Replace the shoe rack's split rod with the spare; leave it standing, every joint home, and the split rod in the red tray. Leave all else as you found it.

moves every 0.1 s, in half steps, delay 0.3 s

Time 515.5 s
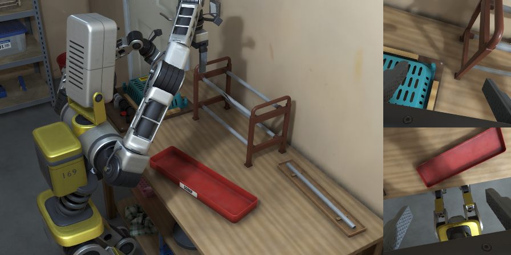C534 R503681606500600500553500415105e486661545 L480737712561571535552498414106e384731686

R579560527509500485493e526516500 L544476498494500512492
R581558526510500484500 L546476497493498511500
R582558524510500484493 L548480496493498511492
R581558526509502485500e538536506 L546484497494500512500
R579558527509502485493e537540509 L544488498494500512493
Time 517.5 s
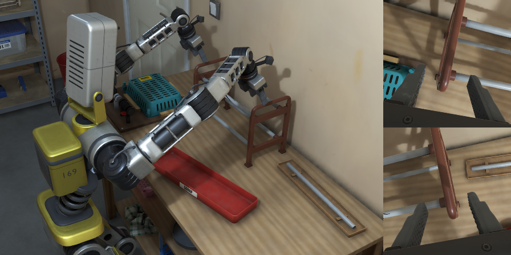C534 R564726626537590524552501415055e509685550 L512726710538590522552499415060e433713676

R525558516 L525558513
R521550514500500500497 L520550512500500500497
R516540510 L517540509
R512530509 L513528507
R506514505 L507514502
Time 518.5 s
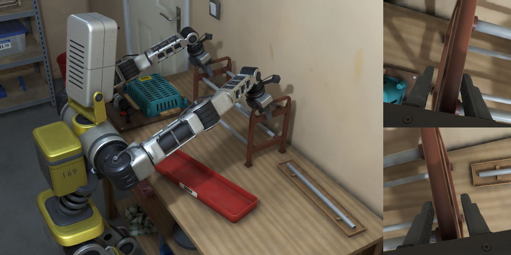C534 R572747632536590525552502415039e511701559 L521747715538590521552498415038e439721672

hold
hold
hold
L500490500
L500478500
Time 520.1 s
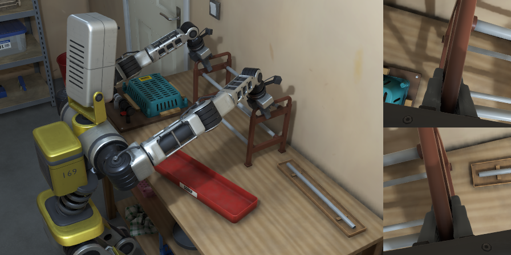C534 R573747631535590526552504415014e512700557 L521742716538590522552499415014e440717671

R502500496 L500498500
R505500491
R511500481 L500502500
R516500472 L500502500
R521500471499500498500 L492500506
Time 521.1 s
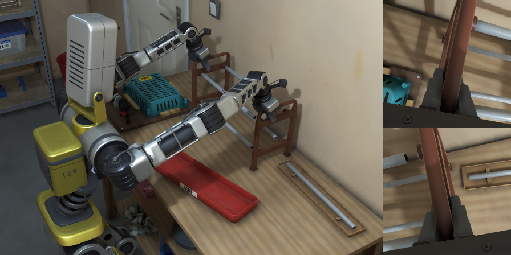C534 R578747624536590525552503415014e515700553 L519742718538590522553498415014e439717672

L433494430496486498500
L431496425496484498500
L433494423494484499500
R500500500500500500500 L437494430496486498500
L444494437496486498500e459496512
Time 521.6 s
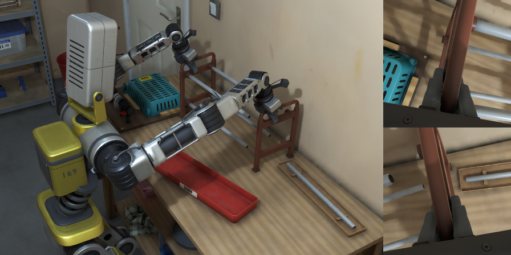C534 R579747624537590524552502415014e514700554 L504740707537589526562497422014e421726682

L455496449496488498500e465486510
L468496462496492498500e471484508
L483498478e487490503
L495498494e496496501
Le500498500
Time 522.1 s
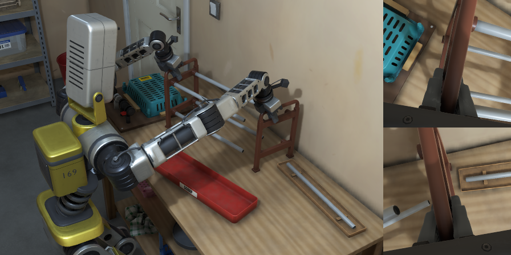C534 R579747624537590524552502415014e514701554 L487739689534589529572495431014e409728686

hold
hold
hold
L502498499
hold
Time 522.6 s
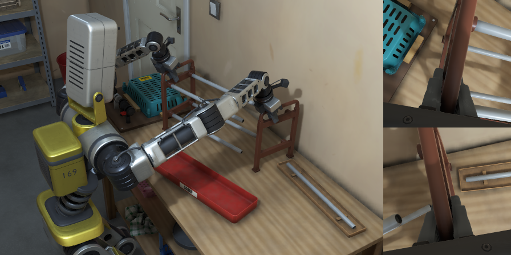C534 R579747624537590524552501415014e514700554 L485739687533590529573495432014e407727686

hold
hold
R500500500500500500530
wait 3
R494484495500500500504
R483458488
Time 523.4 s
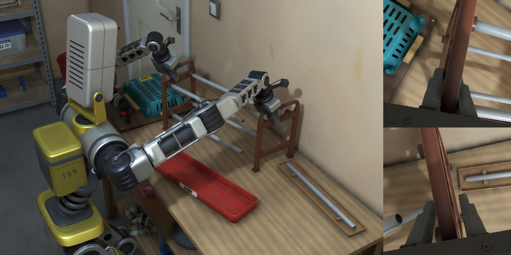C534 R579747624537590524552501415034e514701554 L485739687533590529573495432014e407727686

R472432481500500500504 L500498497
R466418479e487438464
R455422484504508502500
R438438495509520508500
R422464510515530513500
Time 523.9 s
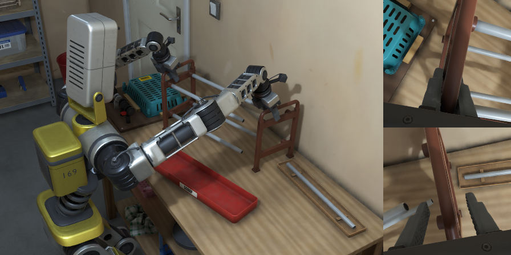C534 R577741622537590524552501415052e514694549 L485739687533590529573495432014e407727686

R414486524521542517500
R411500532525548519500
R409504533526550520500
R411504532526550520500e468464505
R411502532526552520500
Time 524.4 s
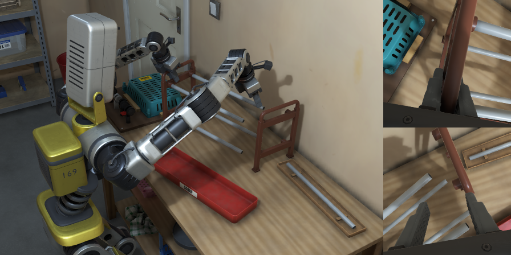C534 R558725622535590526531515406052e509680542 L485739687533590529573495432014e407727686

R411502532526552520500
R411504532526550520500 L500498500
R415504531525548519497
R421502529521544517497
R433502525518538514500
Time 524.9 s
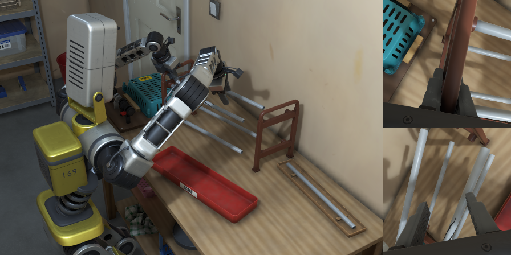C534 R533726631532589532480539410052e500670543 L485739687533590529573495432014e407727686

R446502519517530512500
R466500511510518510500
R485500504504508505500
hold
R500500500
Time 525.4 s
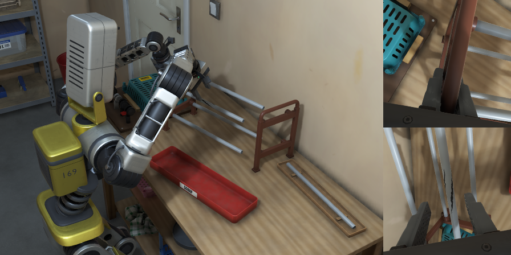C534 R512727638533587537443549434049e489664547 L485739687533590529573495432014e407727686

hold
L502498499
R503500498 L503498498 B500500501
L505498496 B500500504
R502500496 L505498496 B500500506
R502500496500502500500 L505498496499502498500 B500500507
R507498492e492494496 L508498494499504498500 B500500509
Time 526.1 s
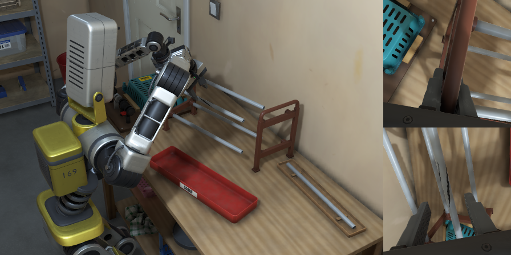C534 R511727638532587537440549437049e489664548 L486739687533590529573495432014e407727686

R509500488500504500500e494494495 L514498492500504497500 B500500511
R509500488 L515498490 B500500512
R512498486500504500500 L520498490499504498500 B500500514
R512498483500504500500 L523500487499506498500 B500500516
R514500482500506500500 L523498484499506498500 B500500517
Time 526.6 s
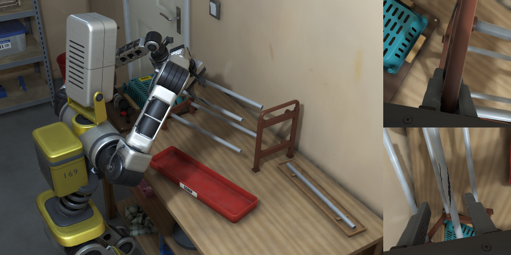C534 R510727640532587537440549436049e488663549 L484739687533590529574495433014e405727686

R517500479500506500500 L526498485499506498500 B500500518
R520500477500506500500 L529498482499506498500 B500500519
R520500477500508500500 L531498481500506497500 B500500520
R520500474499508498500 L534498481500508497500 B500500521
R521500471499508498500 L535498480499508498500 B500500522
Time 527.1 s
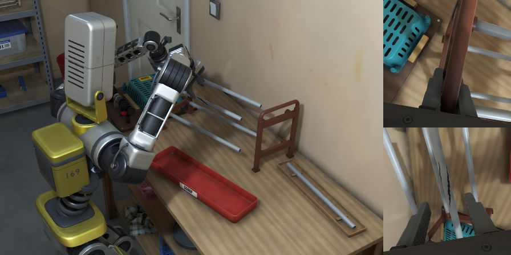C534 R508727641531587538441549435049e490662550 L482739689532590530575495434014e403726684

R522500473500508500500 L537498479499508498500 B500500523
R523500472500508500500 L538498478500508497500 B500500523
R525500470500510500500 L540498476499510496500 B500500524
R525500468500510500500e500490477 L540498476498510497500 B500500524
R525500468500508500500e499490476 L540498476499510498500 B500500524
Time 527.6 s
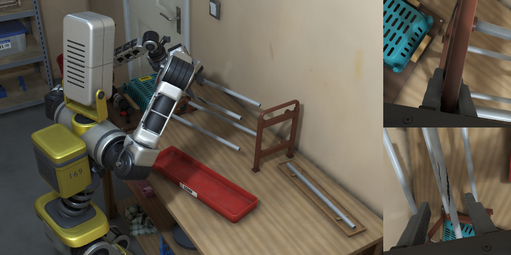C534 R508727642531587538442549435049e492660551 L481739689532590530576495435014e402726681

R525498468500510500500 L542498475499510498500 B500500523
R525500468500510500500 L543498477499508498500 B500500523
R527500469500508500500 L543498477500508497500 B500500523
R527500469500508500500 L540500476500510497500 B500500523
R525500470500510500500 L540500476499510498500e531488491 B500500522
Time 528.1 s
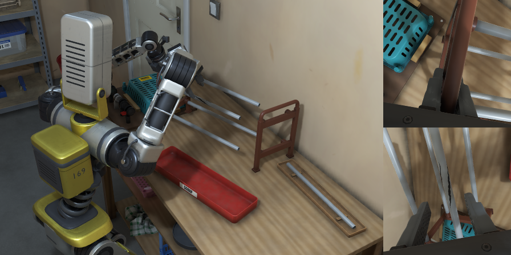C534 R507727642531587538442549435049e494658552 L480739689532590530576495435014e400725678

R523500472500510500500 L540498476499508498500 B500500521
R524500469500508500500 L538496478500508497500 B500500520
R523500472500508500500 L537498479500508497500 B500500518
R522500473499508498500 L535498480499508498500 B500500517
R520500474497508500500 L534498481499508498500 B500500516
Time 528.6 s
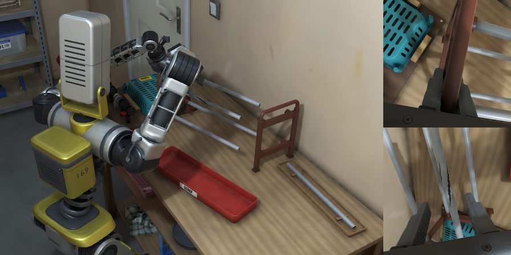C534 R507727642531587539442549435049e496657552 L481739689532590530576495435014e399723674

R517500476498508501500 L531498481499508498500 B500500515
R517500479500506500500 L528498483499506498500 B500500514
R517500479500506500500 L526498485499506498500 B500500512
R515500481500506500500 L525498486500506497500 B500500510
R515500483500506500500 L521500488500504497500 B500500508
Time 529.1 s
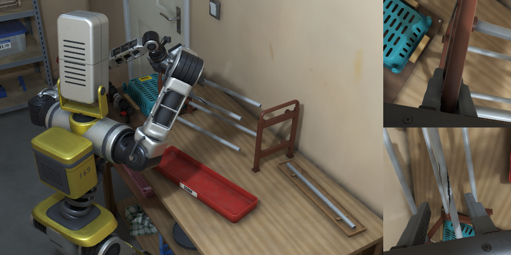C534 R508727641531587537442549435049e498657552 L482739689532590530575495434014e400722671

R510498487 L519498488499504498500 B500500506
R509500488500502500500 L515498490 B500500505
R508500491500502500500 L512498493499502498500
R505500494500502500500 L508498494
R505500494500502500500 L506498495499502498500
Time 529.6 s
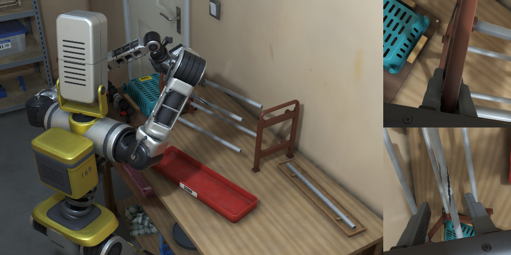C534 R509727640532587537441549436049e500656551 L483739688532590530574495433014e401721668

R503500495500502500500
L502498499
L502498499
hold
hold
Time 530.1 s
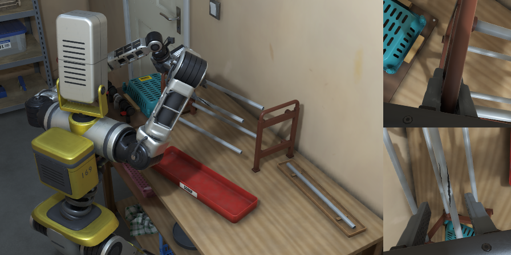C534 R510727639532587537440549437049e501656550 L485739687533590529573495432014e402721667

R501504502500500500494
R509524508e523514513
R516544518500500500488e542530525
R520554522e549538530
R520552522501500502495e548540529
R516542518e541536524
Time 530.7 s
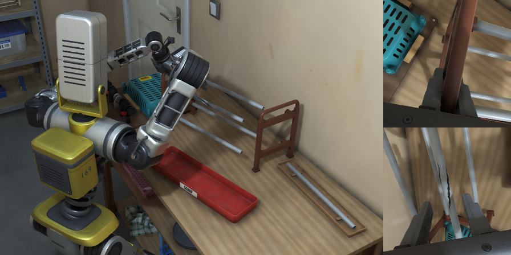C534 R511729639532587537440549437043e502658551 L485739687533590529574495432014e402721667

R513532513e531530517
R505516506e516518508
R501504502
hold
R500500500500500500469
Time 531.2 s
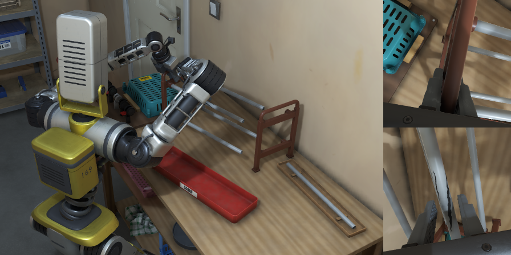C534 R516742645531587537439548437031e514667559 L485739687533590529573495432014e402721667

hold
hold
hold
hold
hold
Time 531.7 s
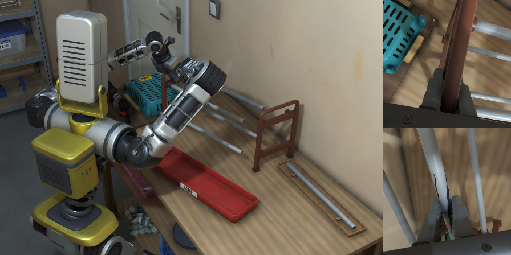C534 R516742645531587537439549437015e515668559 L485739687533590529574495432014e402721667

R502494496498500497500
R508490491496500495500e509504495
R518492484e525518483
R523498474e533526471
R512502463e533526461
R497504451e532524457
R475512438497500502500e534532456
R461524427492500506500e539546459
